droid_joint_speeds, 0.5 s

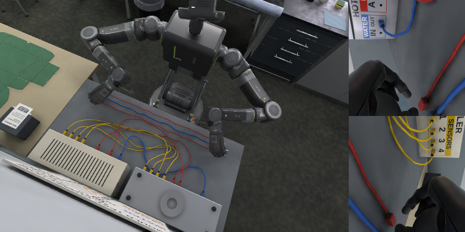R joints 78 60 -74 126 24 -106 38, 482 -361 35, 1 -71 -71, 100 1 0, 8, tips 15 30 125, 16 63 126, 6 44 74, -10 40 66, -21 39 60. L joints 74 61 -70 127 23 -108 37, 476 366 36, -1 71 -71, -100 -1 0, 8, tips 15 -31 124, 15 -64 125, 6 -44 74, -10 -40 66, -21 -39 60. Torso joints 180. Base. Camera 819 133 951, -42 -6 -90, -39 91 12

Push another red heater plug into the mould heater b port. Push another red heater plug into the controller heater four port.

[-0.09, 0.02, -0.04, 0.00, -0.08, 0.06, 0.06, 0.91, 0.000, 0.000, 0.000, 0.000, 0.000, 0.000, 0.000, 0.000, 0.000, 0.000, 0.000, 0.000, 0.000, 0.000, 0.000, -0.09, 0.01, -0.05, -0.03, -0.09, 0.08, 0.05, 0.91, 0.000, 0.000, 0.000, 0.000, 0.000, 0.000, 0.000, 0.000, 0.000, 0.000, 0.000, 0.000, 0.000, 0.000, 0.000, 0.000, 0.000, 0.000, 0.000]
